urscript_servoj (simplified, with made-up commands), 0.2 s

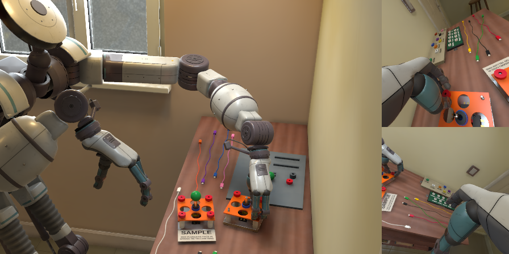R joints 83 65 -30 126 -113 98 -135, 618 -331 319, 0 0 -100, 100 0 0, 119, tips 21 -14 152, 30 130 154, 6 130 155. L joints 111 32 -95 75 101 -46 -19, 877 53 76, 0 -1 -100, -54 84 -1, 18, tips 21 -39 152, 34 -79 154, 8 -77 153. Torso joints 465. Base. Camera 1217 -1279 1059, -35 82 -45, 92 40 1
right: servoj([1.4430, 1.1406, -0.5185, 2.1962, -1.9639, 1.7109, -2.3563])
right: rq_move(0)
right: set_thumb([0.021, -0.014, 0.152])
right: set_index([0.030, 0.130, 0.154])
right: set_middle([0.006, 0.130, 0.155])
left: servoj([1.9358, 0.5615, -1.6654, 1.3117, 1.7577, -0.8023, -0.3376])
left: rq_move(216)
left: set_thumb([0.021, -0.039, 0.152])
left: set_index([0.034, -0.079, 0.154])
left: set_middle([0.008, -0.077, 0.153])
set_torso([0.465])
set_base([0.000, 0.000, 0.0000])

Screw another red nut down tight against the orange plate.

right: servoj([1.4417, 1.1405, -0.5197, 2.1955, -1.9655, 1.7100, -2.3569])
left: servoj([2.0021, 0.5762, -1.7766, 1.4162, 1.4985, -0.7209, 0.1724])
left: rq_move(204)
left: set_thumb([0.022, -0.037, 0.152])
left: set_index([0.034, -0.082, 0.154])
left: set_middle([0.008, -0.080, 0.153])
set_base([0.000, 0.000, 0.0002])
